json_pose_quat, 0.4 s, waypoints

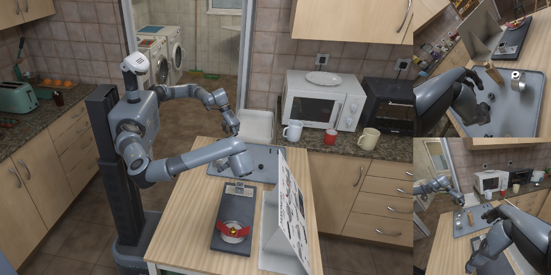R 545 -320 298, -49 43 -76, 66 75 0, 96, tips 17 -13 122, 29 106 123, 6 107 125, -18 107 121. L 522 96 152, -1 0 -100, -75 66 0, 16, tips 17 -24 108, 26 -69 109, 6 -44 75, -13 -40 66. Base. Camera 551 -1178 1005, -10 82 -56, 99 12 0
{"right": {"position": [0.545, -0.320, 0.298], "rotation": [0.322, -0.334, -0.878, -0.120], "gripper": 0.096, "thumb": [0.017, -0.013, 0.122], "index": [0.029, 0.106, 0.123], "middle": [0.006, 0.107, 0.125], "ring": [-0.018, 0.107, 0.121]}, "left": {"position": [0.522, 0.096, 0.152], "rotation": [0.004, 0.413, -0.911, 0.000], "gripper": 0.016, "thumb": [0.017, -0.024, 0.108], "index": [0.026, -0.069, 0.109], "middle": [0.006, -0.044, 0.075], "ring": [-0.013, -0.040, 0.066]}, "base": [0.000, 0.000, 0.000]}

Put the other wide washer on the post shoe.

{"right": {"position": [0.545, -0.321, 0.298], "rotation": [0.322, -0.334, -0.878, -0.119], "index": [0.029, 0.106, 0.124]}, "left": {"position": [0.494, 0.167, 0.035], "rotation": [0.005, 0.457, -0.889, 0.000], "gripper": 0.017, "thumb": [0.017, -0.023, 0.108], "middle": [0.006, -0.044, 0.074]}}
